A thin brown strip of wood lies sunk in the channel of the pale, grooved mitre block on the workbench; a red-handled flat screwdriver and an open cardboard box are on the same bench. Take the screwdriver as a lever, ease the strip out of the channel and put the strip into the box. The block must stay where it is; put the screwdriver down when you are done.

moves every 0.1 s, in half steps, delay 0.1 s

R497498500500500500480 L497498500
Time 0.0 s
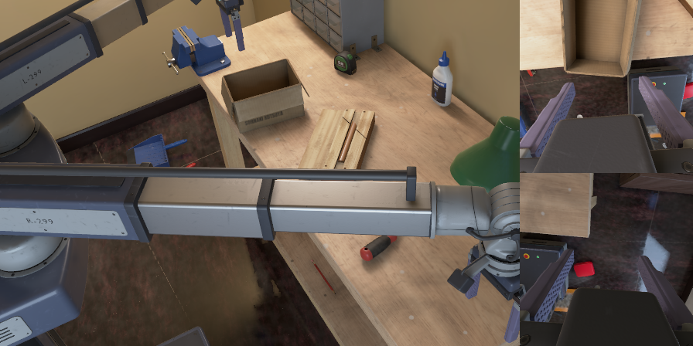C543 R562716378500600500542500409080e537653383 L452715609500600500542500409080e435653591

R493498516 L496498496501498499500
R485498539501498496500 L488498489503496497500
R473498568501496493500 L480498481506492494500
R462496589501494490500 L473498474507490493500
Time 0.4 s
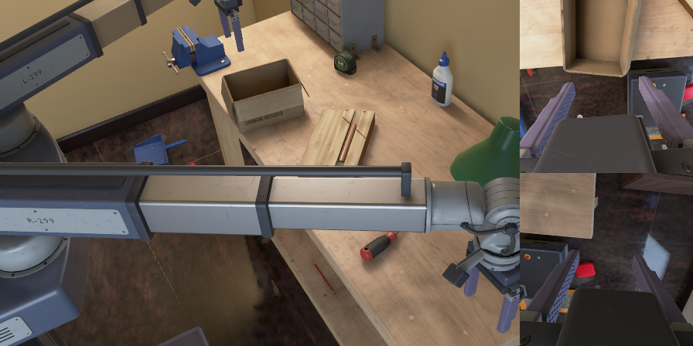C543 R560716383501600501542500409062e536653385 L451715608501600501543501410080e434653590

R454496603501492490500 L468496470508488491500
R450496604504492490500 L467496468510488490500
R447496604504492490500 L467496468508486489500
R444496602504494490500 L465494467508486489500
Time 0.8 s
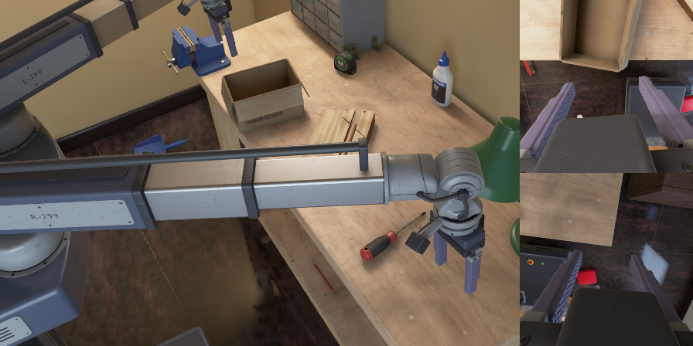C543 R552715401508600502547498412060e524653400 L446715602506600507550503414080e426653581

R441496602504494490500 L467494468507486490500
R439494599505494491500 L468494467507488490500
R444494602507492490500 L470494468507488490500
R451494606507492490500 L468492467508488489500
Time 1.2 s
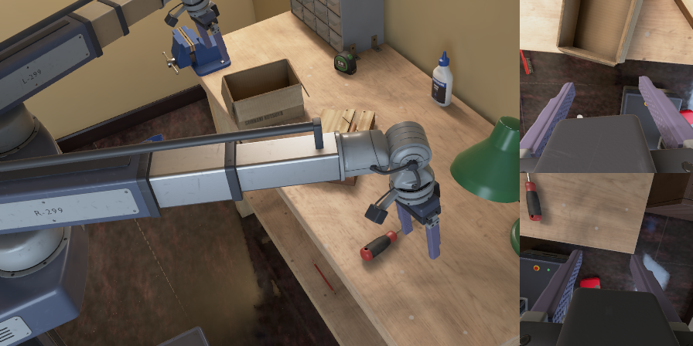C543 R540715422514599506551498414060e506653417 L439714595513598513558503419080e414653569

R464492610508492489500 L467492468508486489500
R476492615508492489500 L468492467507488490500
R481492615508490489500 L468492467505488489500
R481492618510490490500 L468492467505488489500
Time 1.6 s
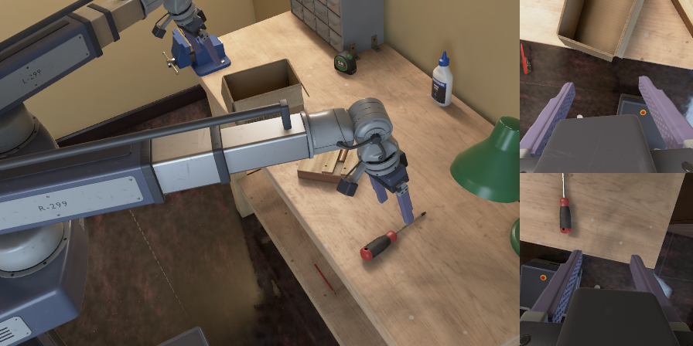C543 R534714440520597511554498416060e498653428 L434713590518597519564503424080e407653561

R478490612510492490500 L467490468505488489500
R477490605510492490500 L470490471507488490500
R476490588508494491500 L474490475505490491500
R480492570508494494500 L481492479504492493500
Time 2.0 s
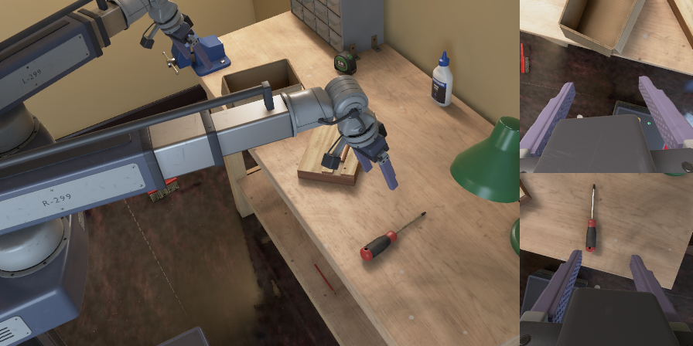C543 R530712463526595518559499419060e489653445 L428712584523594525571501430080e396653550

R487494543 L488494486
R495496520
R497498506
hold
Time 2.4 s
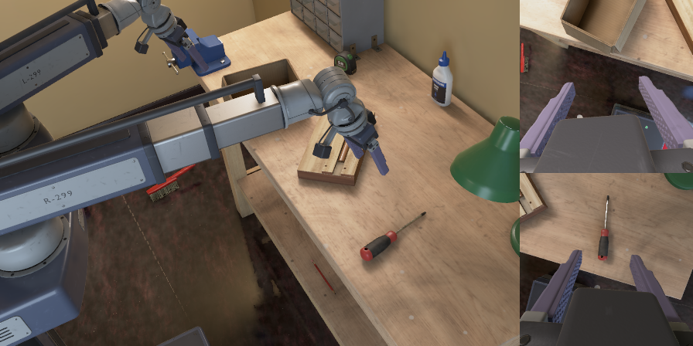C543 R528712469527594520560500420060e487653448 L426711582525593526572500431080e394653547

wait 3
R500498497
hold
R500498497
hold
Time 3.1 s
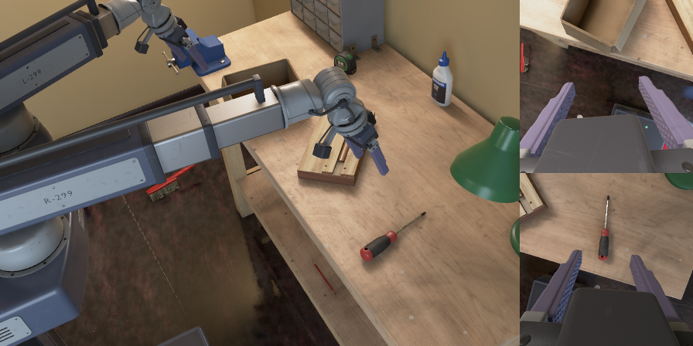C543 R528712469527594520560500420060e487653448 L426711582525593526572500431080e394653547

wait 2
R500500500 L499500499
R500508500e500510500 L499508499e497510500
R500520500e500522500 L500518500e497522500
R500532500e499534499 L500532500e499534501
R500542500e500542500 L500542500e500542500
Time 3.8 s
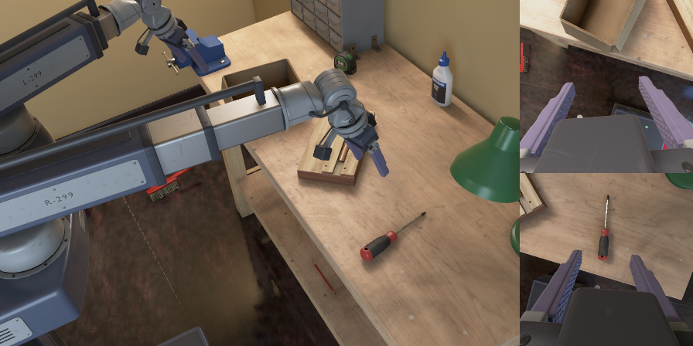C543 R528714469527594520560500420060e487656448 L426714582525593526572500431080e394656547

R499552499e501548501 L499552499e501548501
R499560499e506550503 L500560500e503550506
R499564499e506552503 L500564500e504552507
R500560500e504552501 L500560500e503552503
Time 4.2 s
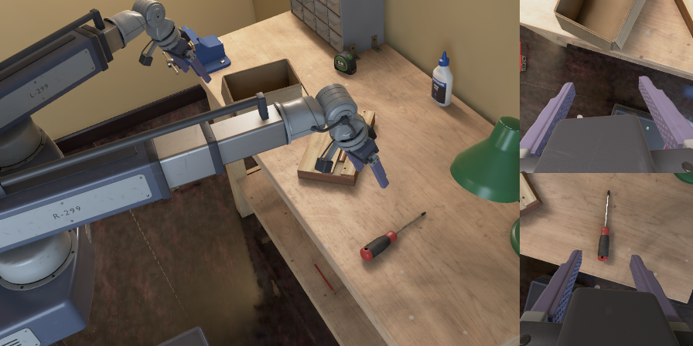C543 R528723469526594520560500420060e488665448 L426723582524594525572500431080e394665548

R500560500e501552501 L500560500503500497500e500552500
R500560500e500552500 L499558499e499552499
R500558500e500552500 L499558499e500552500
R500562500e501550501 L499562499e501550501
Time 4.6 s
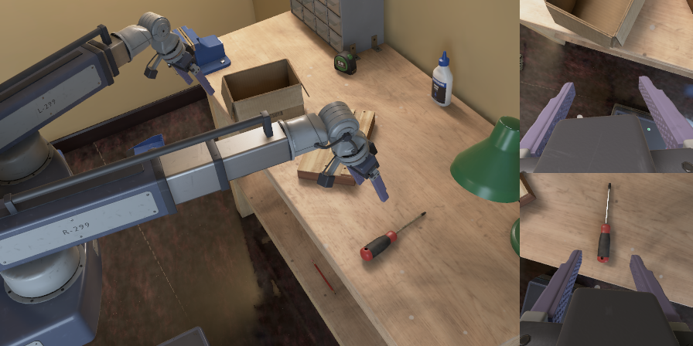C543 R528732469526595520560500420060e488673449 L426732582524594525572500431080e394673548

R500562500e501552501 L500562500e503552503
R500562500e500552500 L500562500e503552503
R500560500e499552499 L500560500e500552500
R499558499e499552499 L500558500e500552500
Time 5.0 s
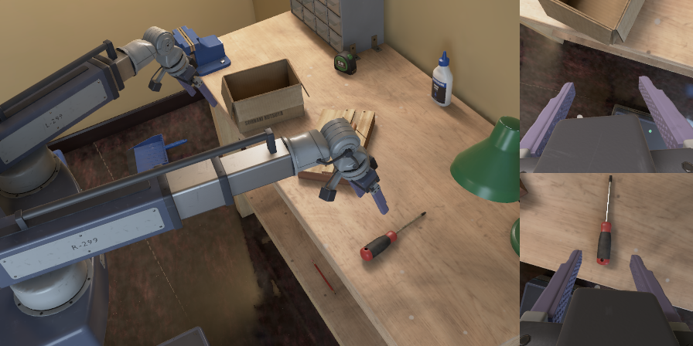C543 R528744469526595519560500420060e488685449 L426743582524594525572500431080e394685548

R499560499e499552499 L500560500e501552501
R500562497e501552499 L500562500e501552501
R501562499e503552500 L499562499e501552501
R500560500e500552500 L499560499e500552500
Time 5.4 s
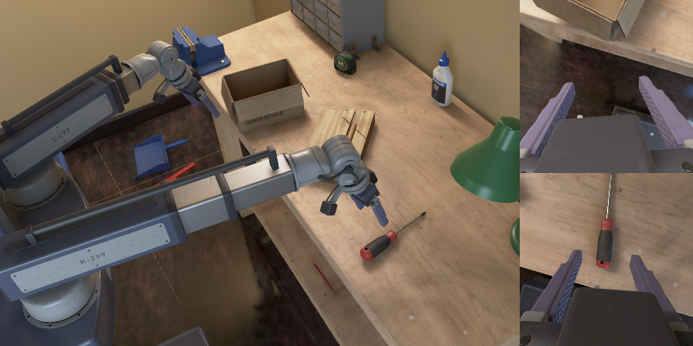C543 R528754469526595520560500420060e488696449 L426753582524594525572500431080e394696548

R500558500e499552499 L500558500e499552499
R500560500e500552500 L500560500e501552501
R500558500e499552499 L500558500e500552500
R500552500e494552497 L499552499e497552497
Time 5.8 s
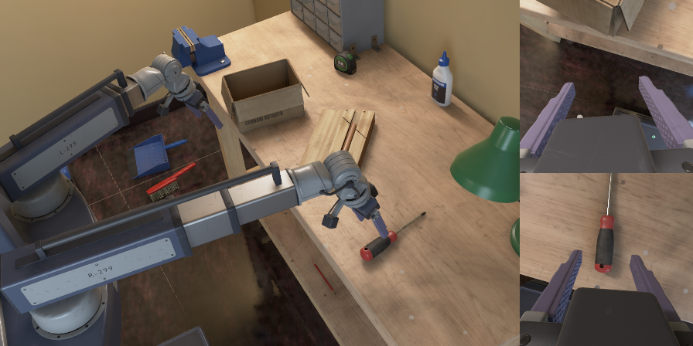C543 R528763469526595520560500420060e488706449 L426763582524594525572500431080e394706548

R499540499e493546496 L500540500e494546494
R499526499e496530496 L499526499e497530497
R499510499e499514499 L500510500e500514500
hold
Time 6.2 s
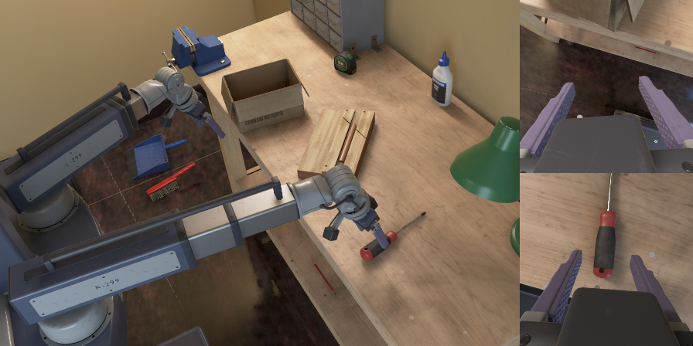C543 R528770468527594520560500420060e487711448 L426770582525593526572500431080e394711547

hold
hold
R500502500 L500502500
R500514500e500516500 L500516500e500516500
R500532500e500534500 L500534500e500534500
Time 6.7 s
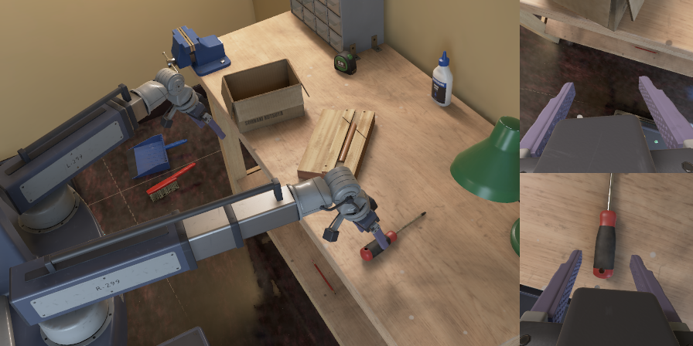C543 R528771469527594520560500420060e487712448 L426771582525593526572500431080e394712547

R500550500e501546501 L499550499e501546501
R500556500e501552501 L499556499e501552501
R500552500e500552500 L499552499e500552500
R500540500e497542497 L500540500e499542499
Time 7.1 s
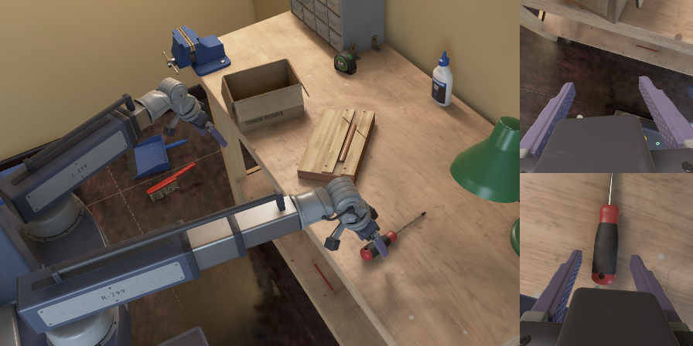C543 R528780469527594520560500420060e487720448 L426779582524594526572500431080e394720548

Re497524497 L500522500e499524499
R499504499 Le500508500
hold
hold
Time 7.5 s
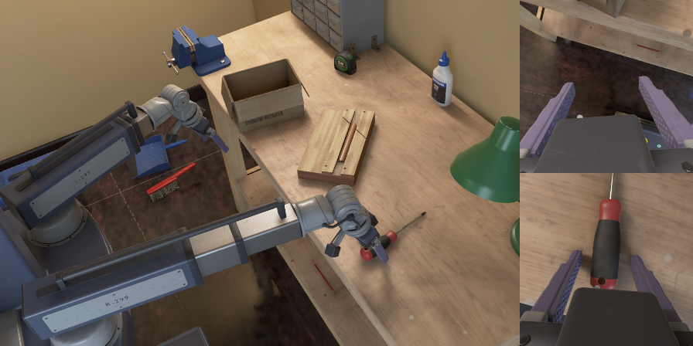C543 R528784469527594521560500420060e487725448 L426784582525593526572500431080e393725547

R500498500
hold
R500498500500500500471
hold
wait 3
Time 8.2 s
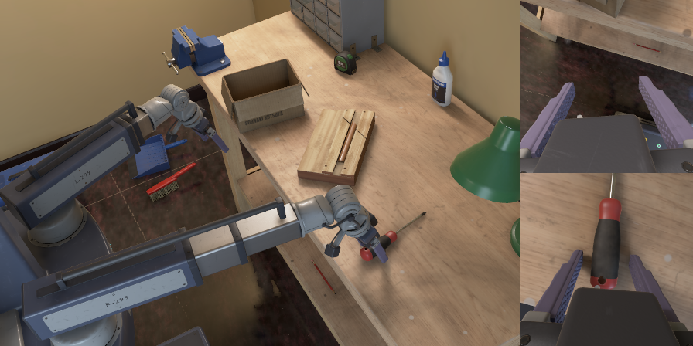C543 R528784469527594521560500420053e487725448 L426784582525593526572500431080e394725547

hold
hold
R500498500500500500496
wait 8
R499494501 L501494499
R499484501e500486500 L501484499e500486500
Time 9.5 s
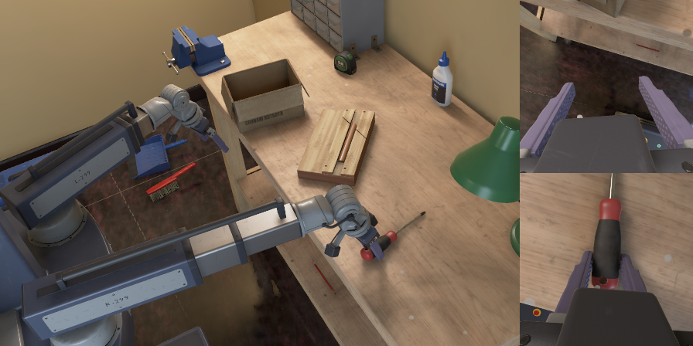C543 R528784469527594520560500420033e487725448 L426784582525593526572500431080e394725547

R500470500e500472500 L500470500e500472500
R500454500e497460497 L499454499e496460499
R500438500e494450494 L499440499e494450494
R500430500e490448493 L499432499e493448493
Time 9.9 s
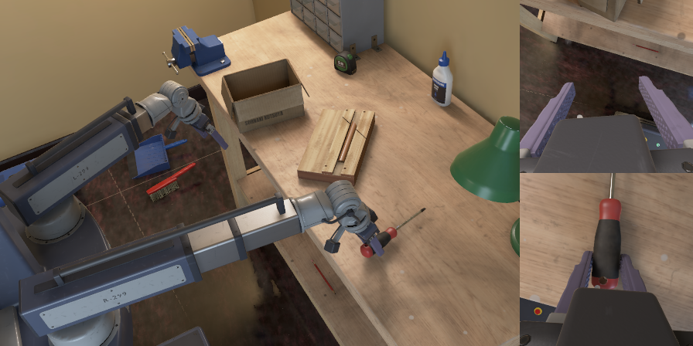C543 R528780469527594520560500420033e487721448 L426779582525593526572500431080e394721547

R499432499e491448495 L500432500e494448494
R499436499e497448497 L500436500e499448499
R500438500e499450499 L500438500e500450500
R500436500e499448499 L500436500e500448500
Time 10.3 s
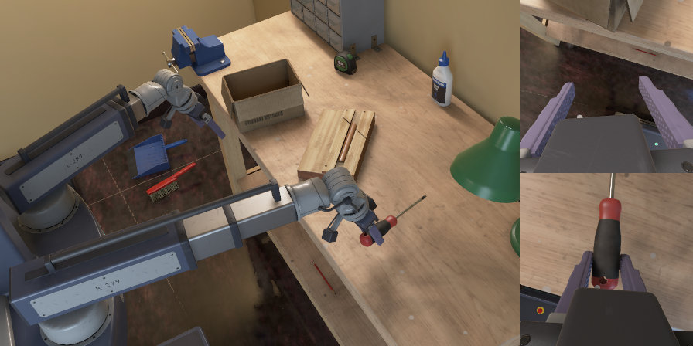C543 R528769469528593521560500420033e486711448 L426769582526593527572500431080e393711547

R500434500e499448499 L500436500e499448499
R500436500e499448499 L500436500e500448500
R500440500e500448500 L499442499e501448501
R500450500e506450503 L499452499e504450507
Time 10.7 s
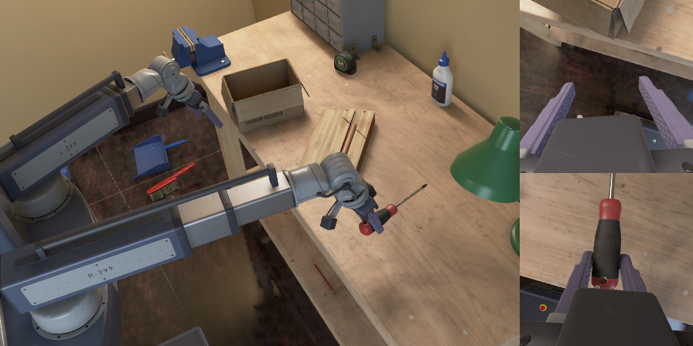C543 R528758469528593521560500420033e486698448 L426757582526593527572500431080e393698547

R500466500e506466503 L500468500e503466506
hold
hold
hold
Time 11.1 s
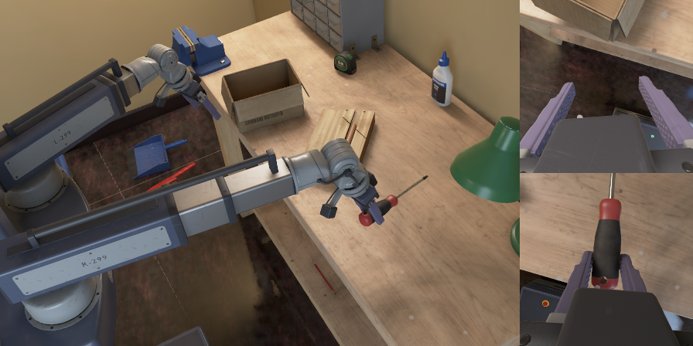C543 R528753469527594521560500420033e487694448 L426752582525593526572500431080e394694547

R512498517497488497500
R526498539493472493500
R545498568487452490500
R557498588484438488500 L500498500
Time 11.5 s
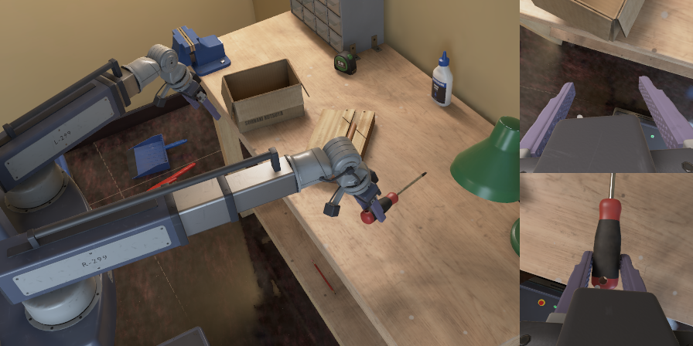C543 R530753472527594521566497425033e489694451 L426752582525593526572500431080e394694547

R562498603481432485500
R562496612483428483500
R559496615483428483500
R556496618483428483500
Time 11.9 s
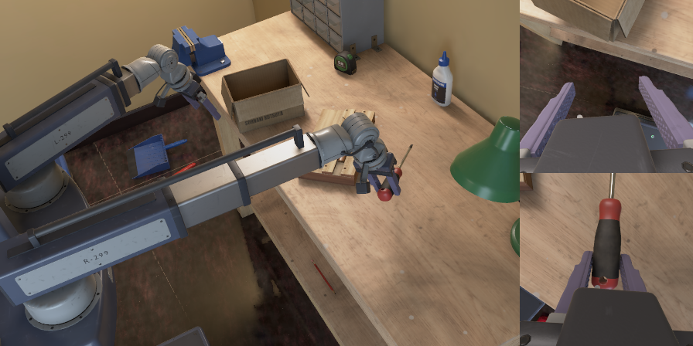C543 R542753493526594521592482465033e504694471 L426752582525593526572500431080e394694547

R551496621483430483500
R547496622483430483500
R544496625483428483500
R540496626483428483500
